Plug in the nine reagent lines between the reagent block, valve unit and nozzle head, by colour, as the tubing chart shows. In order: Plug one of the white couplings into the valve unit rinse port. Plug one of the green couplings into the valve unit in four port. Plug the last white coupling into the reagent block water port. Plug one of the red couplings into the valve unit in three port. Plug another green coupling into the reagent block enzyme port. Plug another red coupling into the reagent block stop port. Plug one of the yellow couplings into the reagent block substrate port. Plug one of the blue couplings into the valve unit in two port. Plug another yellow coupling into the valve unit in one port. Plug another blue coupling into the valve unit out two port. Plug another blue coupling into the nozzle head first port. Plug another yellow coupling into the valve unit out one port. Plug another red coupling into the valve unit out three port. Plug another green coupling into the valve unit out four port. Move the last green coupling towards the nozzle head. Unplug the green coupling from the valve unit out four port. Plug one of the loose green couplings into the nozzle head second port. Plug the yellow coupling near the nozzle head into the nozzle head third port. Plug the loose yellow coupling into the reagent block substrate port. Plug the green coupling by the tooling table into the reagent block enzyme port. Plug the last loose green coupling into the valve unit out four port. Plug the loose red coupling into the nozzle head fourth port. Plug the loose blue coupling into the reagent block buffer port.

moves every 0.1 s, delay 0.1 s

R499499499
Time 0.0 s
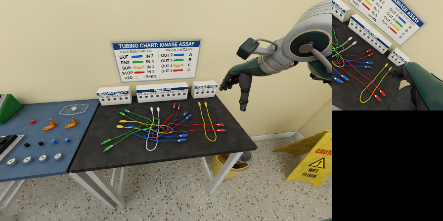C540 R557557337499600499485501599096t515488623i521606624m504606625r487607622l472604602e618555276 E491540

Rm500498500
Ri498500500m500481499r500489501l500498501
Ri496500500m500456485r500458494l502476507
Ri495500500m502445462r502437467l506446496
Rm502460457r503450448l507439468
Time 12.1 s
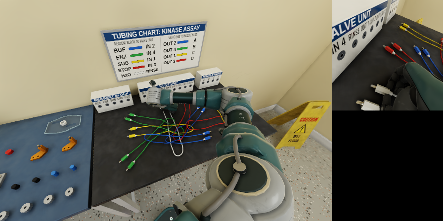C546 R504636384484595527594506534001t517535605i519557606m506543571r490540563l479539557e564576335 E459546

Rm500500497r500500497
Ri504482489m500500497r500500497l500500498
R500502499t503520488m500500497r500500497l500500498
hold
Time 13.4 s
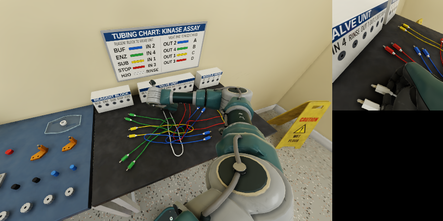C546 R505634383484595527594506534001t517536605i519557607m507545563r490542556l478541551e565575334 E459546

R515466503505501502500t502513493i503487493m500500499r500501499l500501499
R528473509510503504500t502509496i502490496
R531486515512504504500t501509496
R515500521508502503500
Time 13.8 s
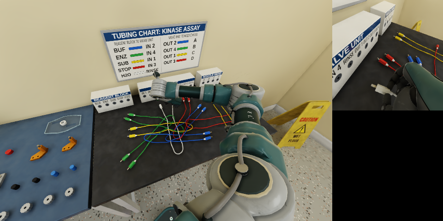C546 R513623387481591537594507532002t517535606i519557608m507545562r490543555l478542550e575569331 E459546

R496509522m500500501
R488511519
R491507514
R496502509
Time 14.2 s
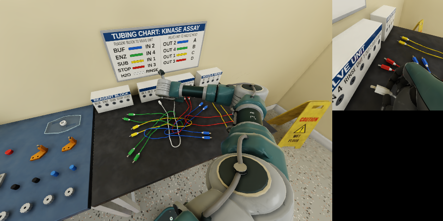C546 R512626396480589541595507532002t517534607i519557608m506545562r490543555l478542550e570572332 E459546

R498500504
hold
Rt502511494i501491495l500500501
hold
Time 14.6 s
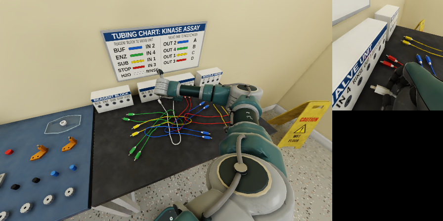C546 R512626398480589541595507532002t517534607i519557608m506545563r490543555l478542550e569572333 E459546

hold
hold
R500499499
hold
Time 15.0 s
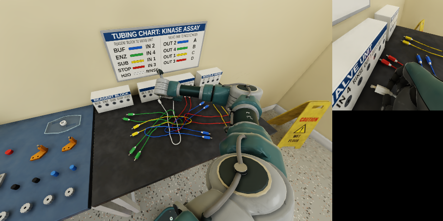C546 R511626398480589541595507532002t517534607i519557608m506545563r490543555l478542551e569572333 E459546

hold
hold
hold
hold
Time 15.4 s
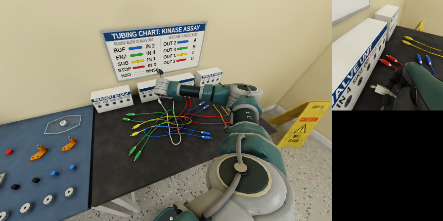C546 R512626398480589541595507532002t517534607i519557608m506545563r490543555l478542551e569572333 E459546

hold
hold
hold
hold
R498499503498502499500
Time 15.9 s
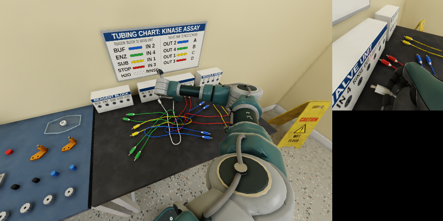C546 R512626398480589541595507532002t517534607i519557608m506545563r490543555l478542551e569572333 E459546

R497498508495504499500
R496498510495505498500
R496498509495504498500
R497498507496503499500
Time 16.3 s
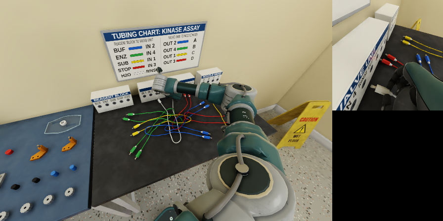C546 R510626402484592537596507526002t517534607i519557608m506545563r490543555l478542551e563573335 E459546

R498497505497503500500
R499498502
R499499501
R499497500
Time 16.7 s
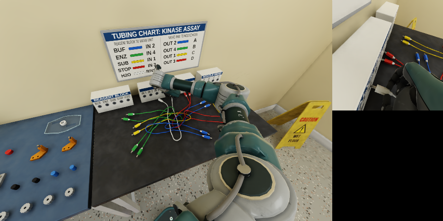C546 R510626404485593533597507523002t517534607i519557608m506545563r490543555l478542551e561574336 E459546

R498494500t503512493
Rt503514492i502488494
R498498501t503516490i502487492
R499500502t503518489i503485491
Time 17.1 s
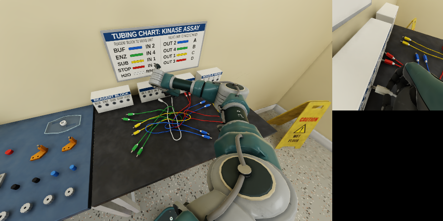C546 R509625404485593533597507523001t517535606i519557608m506545563r490543555l478542551e560573337 E459546

R499501502t504520488i503483489
R498501502t504521486i502481487
Ri504481488
Rt505521487
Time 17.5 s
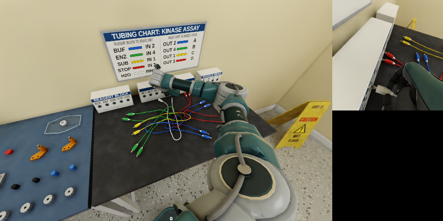C546 R509626405485593533597507523001t516535605i519557607m506545563r490543555l478542551e559574337 E459546

hold
hold
R500499499
R501499497
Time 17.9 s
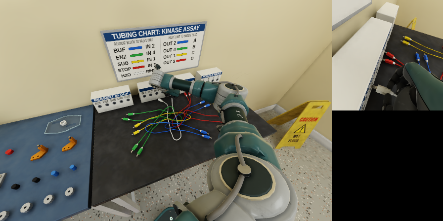C546 R509626405485593533597507523001t516536606i518557608m506545563r490543555l478542551e560574337 E459546

R501499496
R501499495
R501499496500500499500t504517490i503485491l501500500
Rt503513493i502489494m500500499r499501499l501500499
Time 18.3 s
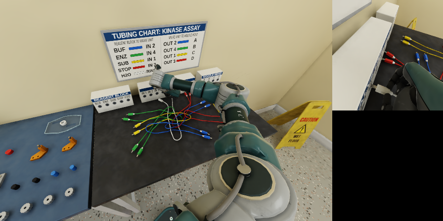C546 R510626403485593534597507523001t517535606i519557607m506545563r490543555l478542551e561573336 E459546

Rt503510495i502491496
Rt502510495
Rr500500501
hold
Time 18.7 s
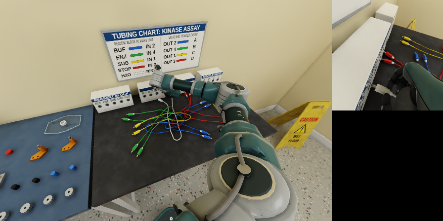C546 R510626403486593533597507523001t518535606i520557608m507545562r489544555l478542550e561574336 E459546

hold
R499500498
R499502499500499501500
R499502500
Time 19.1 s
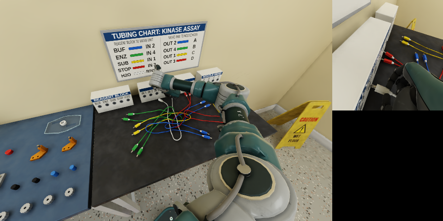C546 R510626403486593533597507523001t518535606i520557608m507545562r490543556l478542550e561574336 E459546

R500500501
R498496500
R497494499
Rt502512493i501489493m500500501l500499501
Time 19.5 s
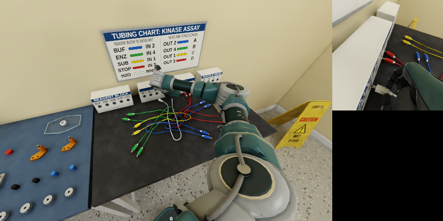C546 R509626404485593533597507524001t518535606i520557608m507545562r490544556l478542550e560574337 E459546

R499498500t503515492i502487492
R500501501t502514493i501488493
R500502501t502510495i502491496
Rt503511494i502491495
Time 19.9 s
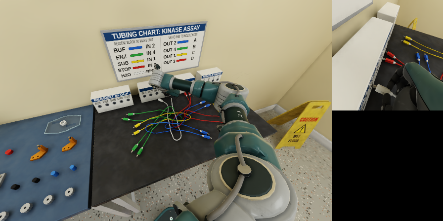C546 R509626404485593533597507524001t518535606i520557607m507545563r490543556l478541551e560574337 E459546

Rt503513493i501488494
Rt503515491i502486492
R500499500t503518490i503485491
Rt504519488i504483489
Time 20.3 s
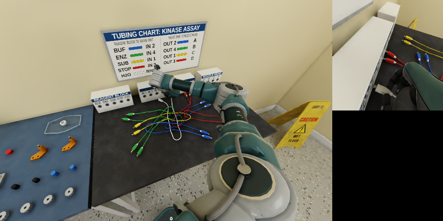C546 R509626404485593533597507524001t518535606i519557608m507545563r490543556l478541551e560574337 E459546

Rt504521487i504482488
hold
R500498500498501499500
R500497502496501499500
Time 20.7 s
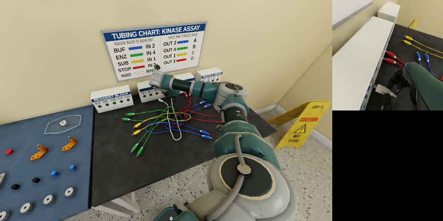C546 R509626404485593533597507524001t518535606i519556607m507545563r490543556l478541551e559574337 E459546

R498496504495502499500
R497496505495503499500
R496497507497503499500
R495498507499503500500
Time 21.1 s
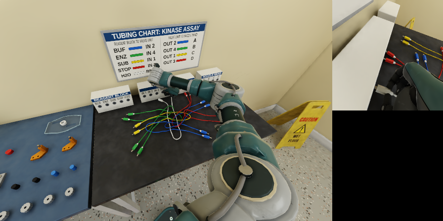C546 R508625406488596527598507520000t516535605i519557607m507545563r490543556l478541551e555574339 E459546

R495498508500503501500
R495498509500503501500
R495498508500502500500t505519488i504481487
R496498505
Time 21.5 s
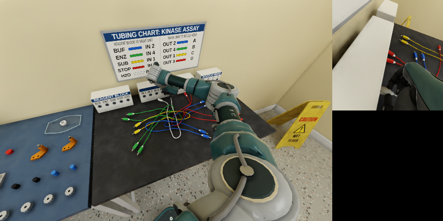C546 R507625408489596526599507515000t515536605i519557607m507545563r490543556l478541551e551574340 E459546

R495499504
R494499504
hold
hold
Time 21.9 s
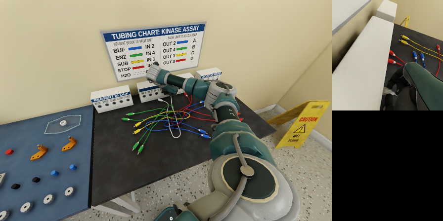C546 R507625408489596527599507515000t514536605i519557607m507545563r490543556l478541551e551574340 E459546

hold
hold
hold
hold
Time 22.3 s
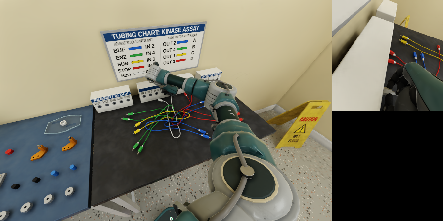C546 R507625408489596527599507514000t514537605i519557607m507545563r490543556l478541551e551574340 E459546

R495499501t504512494i502487493
R496499498t501502499i501497499
R496499498t500499500i499500500
Rt499498500i498500500
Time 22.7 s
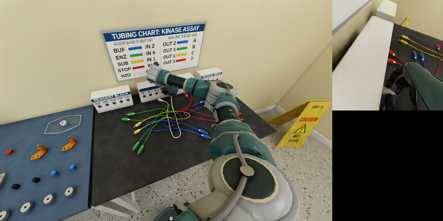C546 R507625407489596527599507515001t514536605i520559608m507545563r490543556l478541551e552574339 E459546

R497499499500500500500t500497500i500500499
Rt500497500i500500499
Rt501495501i499504499m500499503r500498502l501499502
R499497497t503496501i499504499m500498507r500499503l500499503
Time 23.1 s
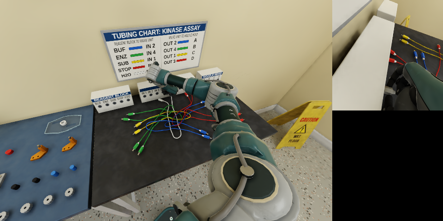C546 R507625407489596527599507514005t514533605i519562608m507545563r490543556l478541551e552574339 E459546

R501492495i499503499m500498507r500498507l501497504
R503485491500499500500t502499501i499501499m500500507r500500504l501499505
R502479484500497500500m500500505r500500504
R498476479500493500500i500499500r500500502l500501503
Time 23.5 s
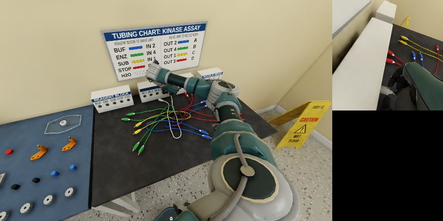C546 R508621405488596527598507516010t516530606i517566607m507543572r490542562l479539556e555572338 E459546

R485478476500480500500t501500500r500500502l500500502
R471483475501468500500
R463490474501462500500r500499501l501500501
R461495475500460500500r500499501
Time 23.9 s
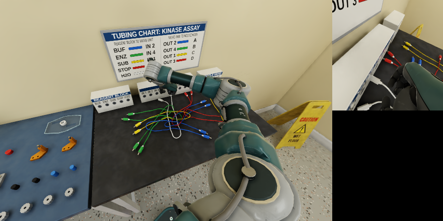C546 R499613395480595522588507548009t517529606i518565607m507543574r490542564l478539559e562569337 E459546

R461501475500459500500
R461505474501459501500r500499501
R460510474500459501500
R461514475500460501500
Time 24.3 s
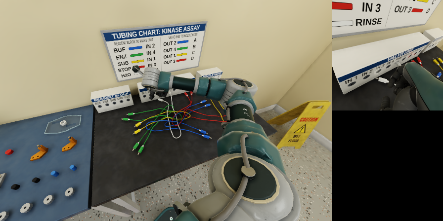C546 R482614384471595508545507589009t517530606i518565607m507543574r490540566l479539559e565569336 E459546

R462518477500462501500
R466520479500466501500
R474518483500473501500
R482514488500481502500
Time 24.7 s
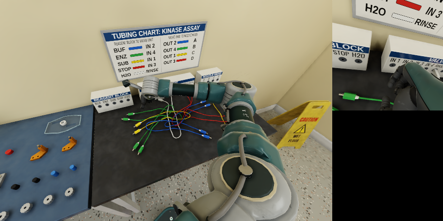C546 R467622375471595491494507600009t517530606i518565607m507543574r490540566l479539559e564572336 E459546

R491507493500491502500
hold
R500500499500500500500
hold
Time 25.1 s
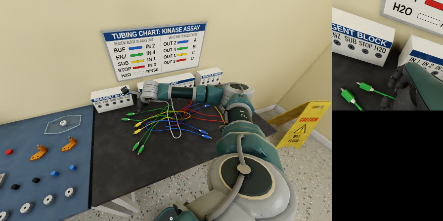C546 R463625372471595488482507598009t517530606i518565607m507543574r490540566l479539559e564572335 E459546

hold
R491503497500499500500
R481507496
R475513495500499500500
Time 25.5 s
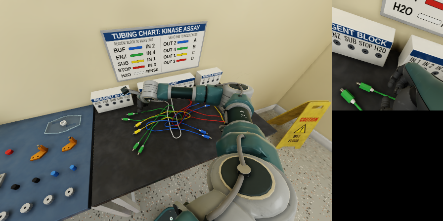C546 R461626372471595487481507598009t517530606i518565607m507543574r490540566l479539559e560574337 E459546

R476517495500499500500
R486517496
R495515498e494503501
R500512498
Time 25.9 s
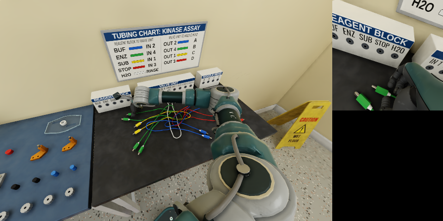C546 R454633371471595487480508598009t517530606i518565607m507543574r490540566l479539559e555578338 E459546

R500509499
R500505499
Ri500500501
R500501498
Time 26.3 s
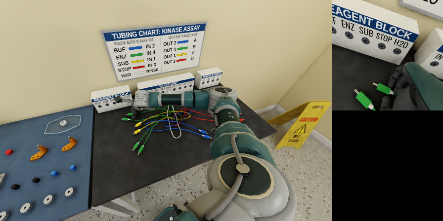C546 R453636371471595487480507598009t517530606i518564607m507543574r490540566l479539559e554578338 E459546

hold
hold
Rt500503500i500498501
R500502498t500505500i500496501
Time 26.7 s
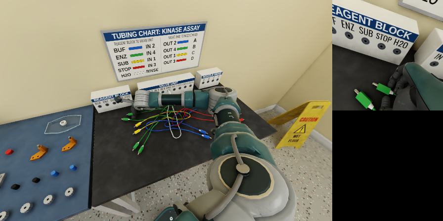C546 R453636371471595487480507598008t518530606i518564607m507543574r490540566l479539559e554578338 E459546

hold
R500503497i500496500
Rt500498500i500500501
Rt501505497i501493497m500500499r500500499l500500499
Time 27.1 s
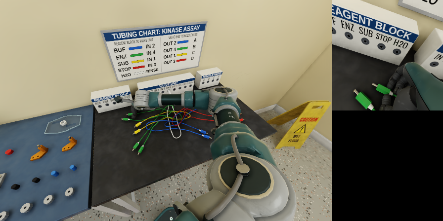C546 R453636371471595487480507598003t517533606i518560607m507543574r490540566l479539559e554578338 E459546

Rt502514492i503487492m500500497r500500497l500500497
Rt503519488i504483489
Rt502517490i503485491m500500497r500500497
Rt502518490i502483492m500500497r500500497l501501498
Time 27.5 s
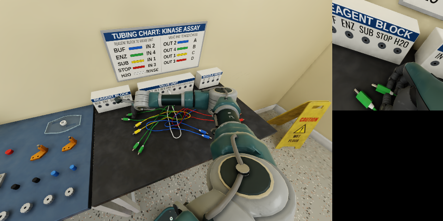C546 R453636371471595487480507598000t518535605i519558605m507543570r490540563l479539556e554578338 E459546

Rm500500497l501501498
Ri503483491m500500497r500500497l501501498
Rt502518489m500500497l500500498
R500500498m500500497r500501497l500500498
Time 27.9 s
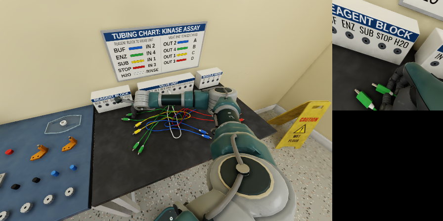C546 R453636371471595487480507598000t518536606i519558606m507543566r490540560l479541554e554578338 E459546

R500494498
R501485499m500501498r500501498l500501498
R507472501502504501500t502515491i502486492m500501498r500501498
R516463503503511502500t501510494i501490495m500501498l500501498
